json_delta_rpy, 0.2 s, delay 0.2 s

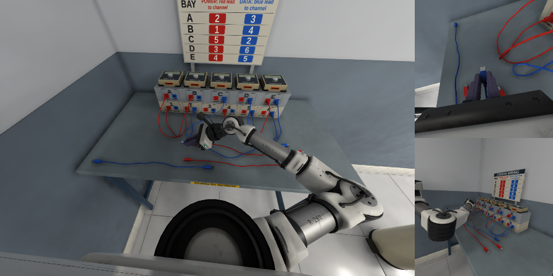R 621 125 60, 4 81 -59, 100 -5 0, 14. Base. Head 5 50. Camera 247 7 544, 64 6 -76, 9 -100 0

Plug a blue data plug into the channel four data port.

{"arm": {"position": {"x": 15.8, "y": -21.4, "z": 12.2}, "rotation": {"roll": -0.3, "pitch": 0.1, "yaw": -8.0}, "grip": 0.00}}
